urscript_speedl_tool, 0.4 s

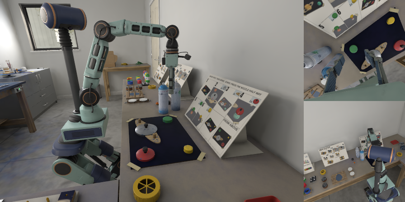R 102 224 821, 0 100 0, -19 0 -98, 78. Base. Camera 1256, -1 34 94, 100 3 0

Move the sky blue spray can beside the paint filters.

speedl(in_tool([-0.079, -0.189, -0.091, -0.01, -0.01, 0.06]), a=5)
rq_move(96)
set_base([0.000, 0.000, 0.000])
